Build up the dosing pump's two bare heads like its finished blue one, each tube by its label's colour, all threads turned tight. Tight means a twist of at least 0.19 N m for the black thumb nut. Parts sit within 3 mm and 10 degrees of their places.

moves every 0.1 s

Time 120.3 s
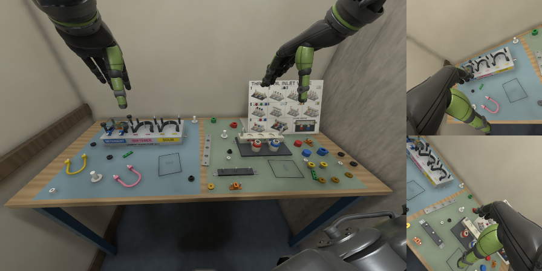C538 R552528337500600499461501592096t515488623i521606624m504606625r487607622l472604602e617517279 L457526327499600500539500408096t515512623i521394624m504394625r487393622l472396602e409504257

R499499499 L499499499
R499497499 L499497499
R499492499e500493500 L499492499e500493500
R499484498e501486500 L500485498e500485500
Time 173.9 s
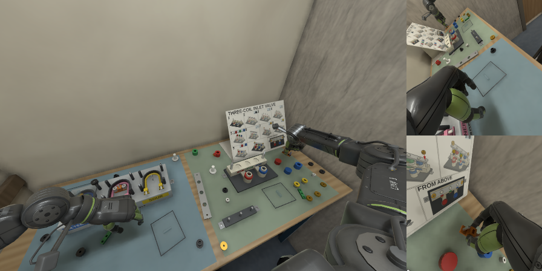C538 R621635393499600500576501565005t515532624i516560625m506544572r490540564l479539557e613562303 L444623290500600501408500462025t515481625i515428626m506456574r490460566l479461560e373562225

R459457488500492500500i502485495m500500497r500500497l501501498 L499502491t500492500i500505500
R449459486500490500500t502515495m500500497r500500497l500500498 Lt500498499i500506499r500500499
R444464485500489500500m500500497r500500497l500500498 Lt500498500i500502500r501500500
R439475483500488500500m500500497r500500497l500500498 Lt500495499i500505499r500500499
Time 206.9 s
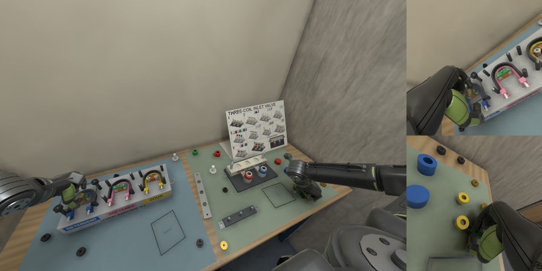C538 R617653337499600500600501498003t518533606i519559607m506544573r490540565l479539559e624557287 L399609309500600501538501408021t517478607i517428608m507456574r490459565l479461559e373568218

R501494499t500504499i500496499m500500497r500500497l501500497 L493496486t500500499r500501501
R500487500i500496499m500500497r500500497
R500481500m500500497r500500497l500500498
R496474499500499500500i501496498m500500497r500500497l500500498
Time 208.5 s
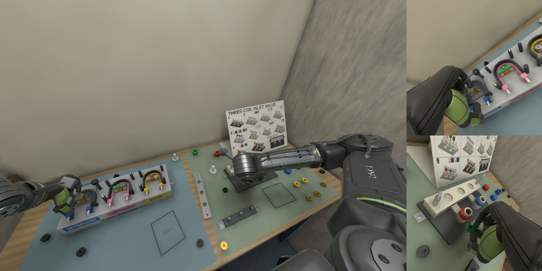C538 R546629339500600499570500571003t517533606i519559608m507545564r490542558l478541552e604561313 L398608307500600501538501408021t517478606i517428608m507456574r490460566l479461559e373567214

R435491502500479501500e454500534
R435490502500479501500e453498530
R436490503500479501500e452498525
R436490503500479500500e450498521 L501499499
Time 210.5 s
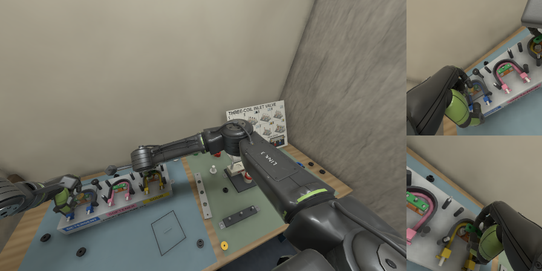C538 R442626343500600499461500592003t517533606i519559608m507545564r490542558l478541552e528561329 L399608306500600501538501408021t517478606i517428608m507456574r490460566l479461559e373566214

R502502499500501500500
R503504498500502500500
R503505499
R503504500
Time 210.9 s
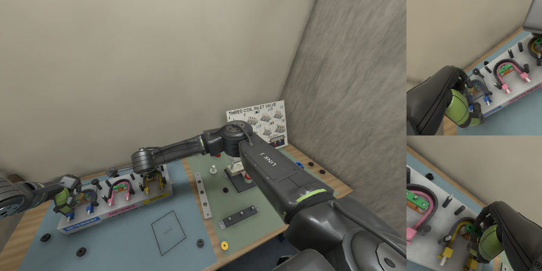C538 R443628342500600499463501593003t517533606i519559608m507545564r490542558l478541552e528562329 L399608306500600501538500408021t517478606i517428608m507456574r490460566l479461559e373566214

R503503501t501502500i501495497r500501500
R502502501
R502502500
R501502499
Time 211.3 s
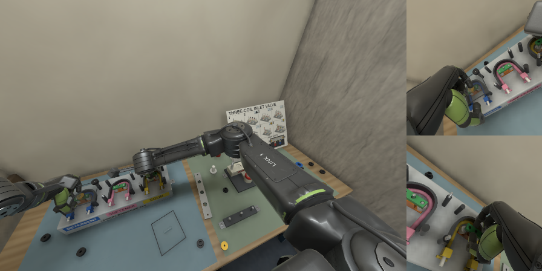C538 R443630343500600499463501593004t518533607i519558607m507545564r490542558l478541552e528563329 L399608306500600501538500408021t517478606i517428608m507456574r490460566l479461559e373566214

R501501499
hold
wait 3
R502499500
R503499500
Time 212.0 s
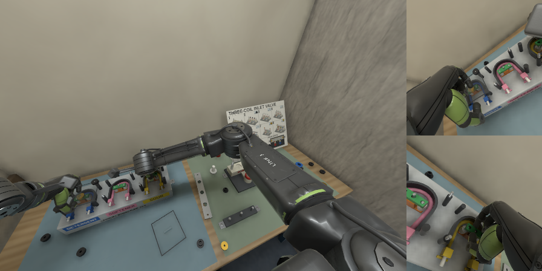C538 R443630343500600499463501593004t518533607i519558607m507545564r490542558l478541552e528563329 L399608306500600501538500408021t517478606i517428608m507456574r490460566l479461559e373566214

hold
hold
R502505499
R502510499i500497499
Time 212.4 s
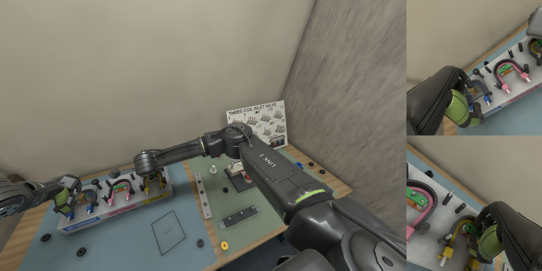C538 R443632343500600499463501593004t518533607i519558607m507545564r490542558l478541552e528564329 L399608306500600501538500408021t517478606i517428608m507456574r490460566l479461559e373566214

Rt500501500i500499500
Rt500499500i500501500
R502499500t500496501i500503500
R502496500t500494502i500505500
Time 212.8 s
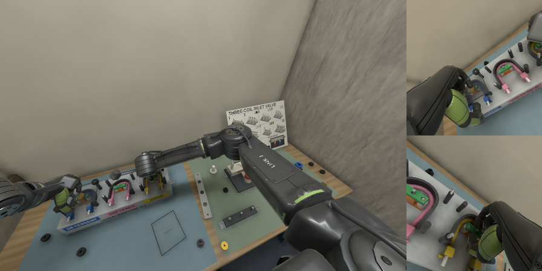C538 R444633343500600499463501593007t518531607i519560608m507545564r490542558l478541552e528565329 L399608306500600501538500408021t517478606i517428608m507456574r490460566l479461559e373566214

R502483500t499493502i499507500m500499504r500498503l500499502
R506470500500502501500t499496499i499507500m500500506r500498504l501497503 L504499499500501500500
R524469499500506501500t499494500i499508500m500500506r500498504l501498503 L515502497500508500500
R545477499500511500500t499496499i499506500m500500505r500498503l501499503e533483509 L530505494500516500500
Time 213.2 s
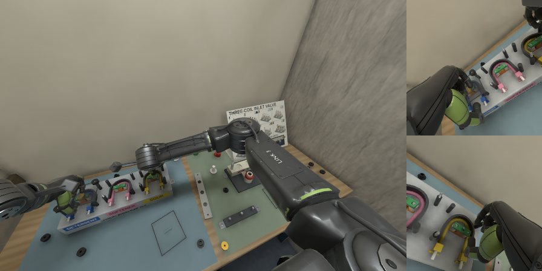C538 R450623343500600500468500595019t517523608i517570608m507544571r490540562l479539556e533560330 L403609306501600501531500405021t517478606i517428608m507456574r490460566l479461559e374566214

R560487500500514500500t499497499m500499504r500500502 L545509492500523500500
R568496500500516500500r500500502l500500502 L556512490500529500500e502506507
R569502501500517500500r500500502l500500502 L562512490500533500500e503507513
R569506501499517499500r500500502 L564514490501535500500e504510518
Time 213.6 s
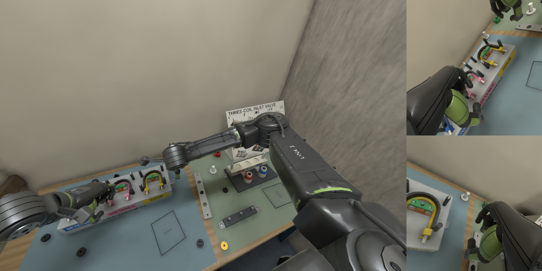C538 R478622344499600500492500600021t517522607i517572608m507543574r490539565l478539558e552557333 L426615302500600500486500401021t517478606i517428608m507456574r490460566l479461559e373569217

R569508500499517499500l500500502 L564516489500535500500
R569506499500517499500r500501501 L564513489500535500500
R570507499500517499500 L565513489500535500500
R569508500499517500500e552500483 L564514489500534499500
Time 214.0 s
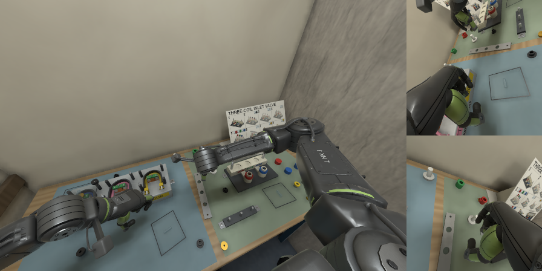C538 R507624345500600500517500599021t517522606i517572608m507543574r490540566l478539560e575559330 L454621298500600500439500421021t517478606i517428608m507456574r490460566l479461559e377576230

R569508500499517500500 L565514488500534499500
R568507500500517499500 L564514488500535500500
R567506500500517499500 L563514489501535500500
R567506499500517500500 L563514489501534500500e538510550
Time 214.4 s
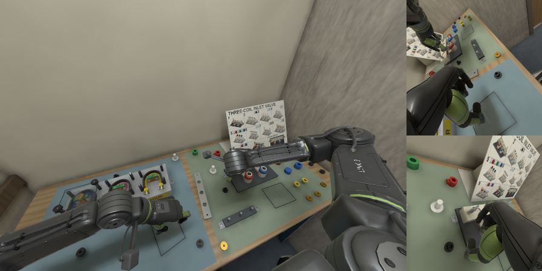C538 R536628345499600499541501591021t517522606i517572608m507543574r490540566l478539560e597559319 L482628294500600501407500463021t517478606i517428608m507456574r490460566l479461559e388583250

R567506499500517500500 L563514488500534500500
R567507499499517499500 L562513489500535499500
R567506499500516499500 L562513489500535499500
R566505499500516500500 L559514489501533499500
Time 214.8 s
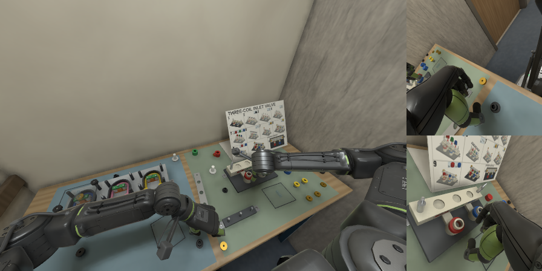C538 R561631346499600499560501580021t517522606i517572608m507543574r490540566l478539560e615558301 L505634290500600500400500507021t517478606i517428608m507456574r490460566l479461559e409587271

R566506499500517500500 L550517489501527499500
R565506500500517499500 L536518492501520499500
R566506499500517499500 L519512495501511500500
R565505499500517500500e512497469 L505504498500504500500
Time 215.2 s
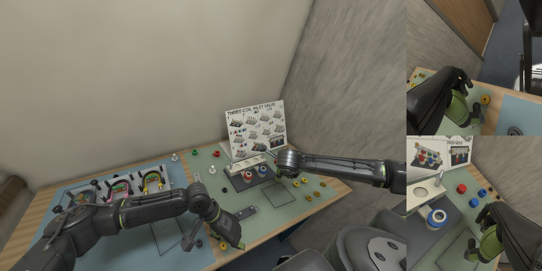C538 R593635347499600499580502560021t517522606i517572608m507543574r490540566l478539560e624556285 L521641287499600501408499538021t517478606i517428608m507456574r490460566l479461559e427591278

R565505499500516499500e510500473 Le502502500
R567505499500516499500
R567505500501517500500
R567507499500517500500
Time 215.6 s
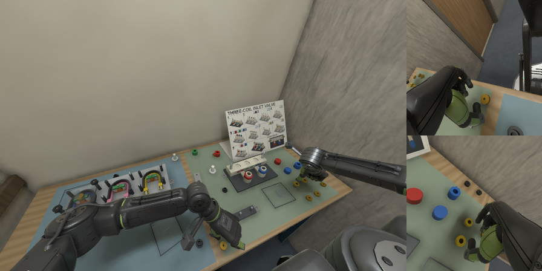C538 R623638348498600499593502538021t517522606i517572608m507543574r490540566l478539560e628555275 L522641287500600500408500539021t517478606i517428608m507456574r490460566l479461559e427591278

R566506500500517499500
R564506500500516499500
R553510499500513499500
R540513499501510499500
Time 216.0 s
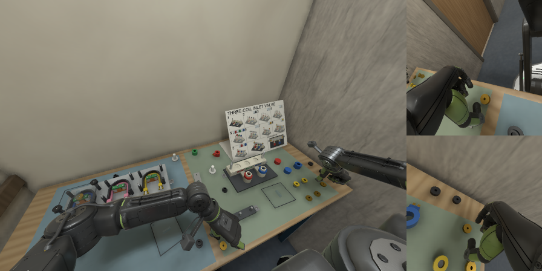C538 R648642348498600499599502517021t517522606i517572608m507543574r490540566l478539560e627555276 L521641287500600500408500538021t517478606i517428608m507456574r490460566l479461559e427591278

R520509499501506499500
R506502499
hold
hold
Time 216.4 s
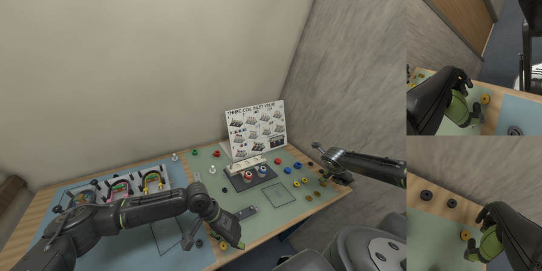C538 R651644349499600499599501513021t517522606i517572608m507543574r490540566l478539560e626555278 L521641287500600500408500538021t517478606i517428608m507456574r490460566l479461559e427591278

hold
R499499499
R498500499
R497500499
hold
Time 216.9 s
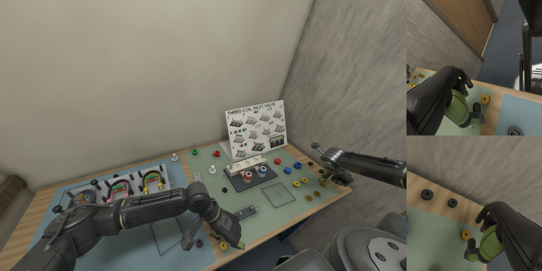C538 R651644349499600499599501514021t517522606i517572608m507543574r490540566l478539560e626555279 L521641287500600500408500538021t517478606i517428608m507456574r490460566l479461559e427591278

R498498498
R499498498
hold
L499503498
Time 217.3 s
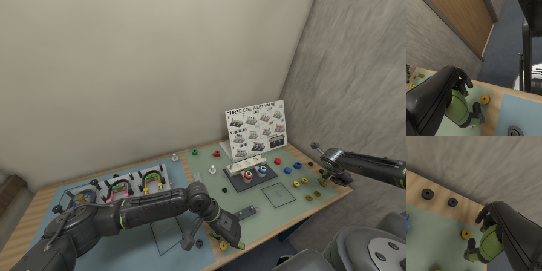C538 R651644348499600499599501514021t517522606i517572608m507543574r490540566l478539560e626555279 L521641287500600500408500538021t517478606i517428608m507456574r490460566l479461559e427591278

L498512498
L497520498
L498521498
L499517499
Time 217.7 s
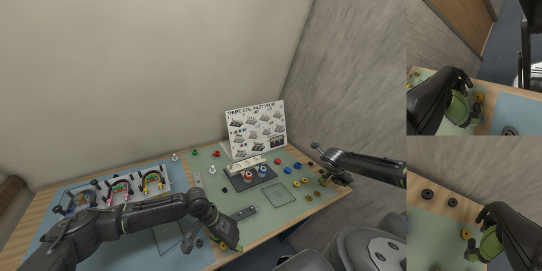C538 R651644348499600499599501514021t517522606i517572608m507543574r490540566l478539560e626555279 L521648287500600500408500538021t517478606i517428608m507456574r490460566l479461559e427595276

L499512499
L499508499t501495500i501505500
L499504499
Lt500496500i501505500
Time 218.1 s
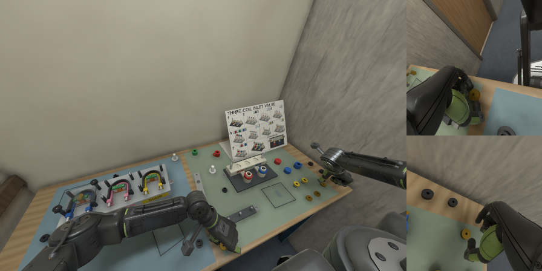C538 R651644348499600499599501514021t517522606i517572608m507543574r490540566l478539560e626555279 L521652287500600500408500538016t518475606i517432608m507456574r490460566l479461559e428597275

Lt500498500i501505500
Li501505500
Lt500498500i500505500
Lt500501500i500501499
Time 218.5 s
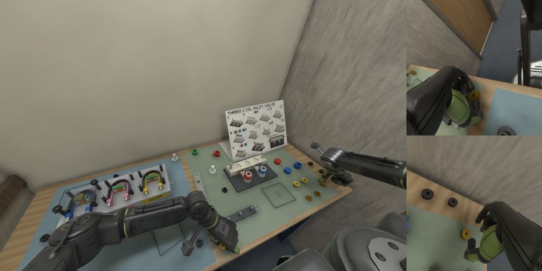C538 R651644349499600499599501514021t517522606i517572608m507543574r490540566l478539560e626555279 L521652287500600500408500538011t517473607i518437608m507456574r490460566l479461559e428597275

Lt500498499i500502498m500500498r500500499l500500499
Li500503498m500500497r500500497l501500497
L500495498t500496499i500504499m500500497
L500489498m500500497r500500497l501500497e500492505
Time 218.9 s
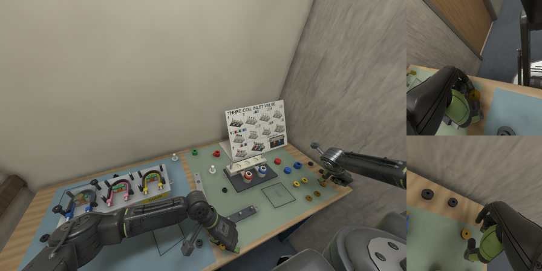C538 R651644348499600499599501514021t517522606i517572608m507543574r490540566l478539560e626555279 L521652287500600500408500538010t518472606i518437608m507456571r491460563l479461557e428597275

L499481499t500497499i501505499m500500497r500500497
L497475500500499500500i501505498m500500497l500500498
L492469502500496500500m500500497r499500497l500499498
L480468507500490500500
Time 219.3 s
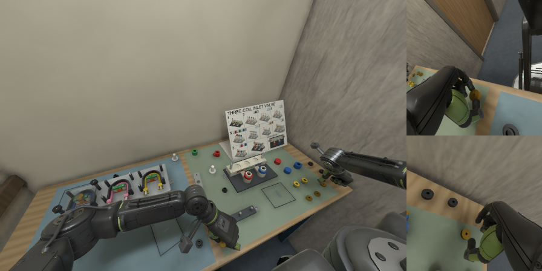C538 R651644348499600499599501514021t517522606i517572608m507543574r490540566l478539560e626555279 L519642287500600501407500536010t518471607i518437609m507456568r490460560l479461554e425591277

L461474514500480500500m500500497r500499498l500499499
L447480520500473500500
L440483523500470500500
L440484523500469500500m500499499r499499499l500499499
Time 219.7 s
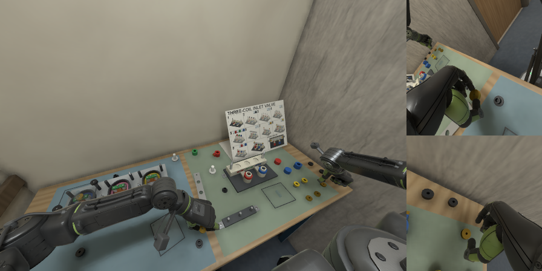C538 R651644348499600499599501514021t517522606i517572608m507543574r490540566l478539560e626555279 L499633296500600501400500501010t518471607i518437609m507456565r491459558l479460553e405586268

L440485523500469500500
L441485523500469500500
L441485524500469500500
L441485524500469500500e473482471
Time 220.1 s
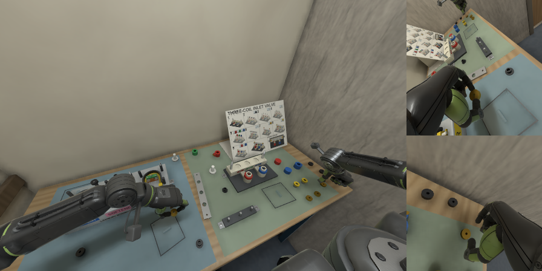C538 R651644349499600499599501513021t517522606i517572608m507543574r490540566l478539560e627555279 L473626306500600501411501455010t518471607i518437609m507455564r490458558l478459552e388581253

L440485523500469501500e477483473
L440485523500469501500
L439487523500469500500
L439489524500469500500
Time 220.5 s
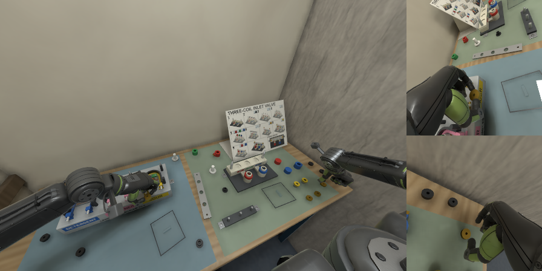C538 R651644349499600499599501514021t517522606i517572608m507543574r490540566l478539560e627555279 L447620316500600500441501420010t518471607i518437609m507455564r490458558l478459552e379575241

L438494524500468500500
L439498524500469501500
L442501522500470501500
L450506519500474500500
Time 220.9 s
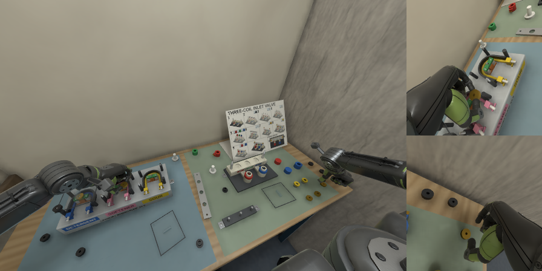C538 R651644349499600499599501514021t517522606i517572608m507543574r490540566l478539560e627555279 L421619327500600500483500401010t518471607i518437609m507455564r490458558l478459552e377573236

L466517513500482500500e502505501
L482522507500490501500e503506503
L494514501
L499503499
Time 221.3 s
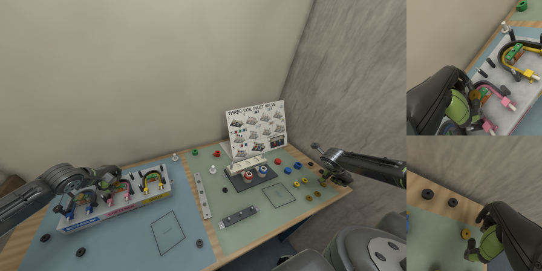C538 R651644349499600499599501514021t517522606i517572608m507543574r490540566l478539560e627555279 L411626331500600500502500400010t518471607i518437609m507455564r490458558l478459552e378575236

Lt498498498i501506497r500499499
hold
hold
L500500500
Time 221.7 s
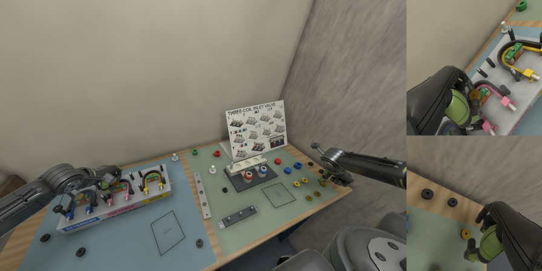C538 R651644349499600499599501514021t517522606i517572608m507543574r490540566l478539560e627555279 L411626331500600500501500400010t517471606i518437609m507455564r490458557l478459552e378575236

L501501501
L500502500
L499502500
L498503500
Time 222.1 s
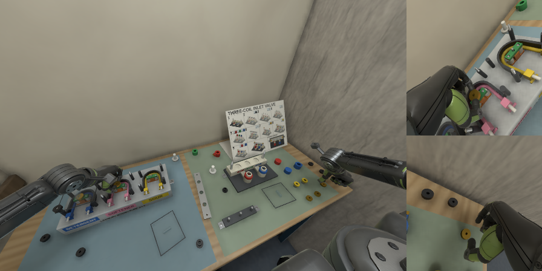C538 R651644349499600499599501514021t517522606i517572608m507543574r490540566l478539560e627555279 L411627331500600500501500400010t517471606i518437609m507455564r490458557l478459552e378576237

L499503500
L499502499
L500501498
hold
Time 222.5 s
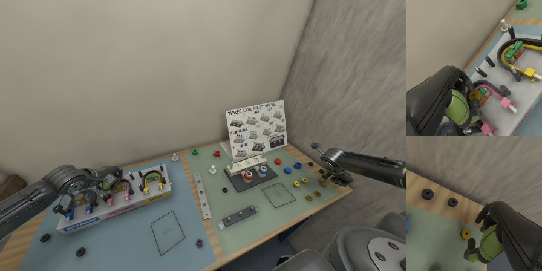C538 R651644349499600499599501514021t517522606i517572608m507543574r490540566l478539560e627555279 L411628332500600500501500400010t517471606i518437609m507455564r490458557l478459552e378576237

hold
R499504499 L499501499
R498511499 L499503499t500499500i501505498
R498515499500499500500 Li500502499
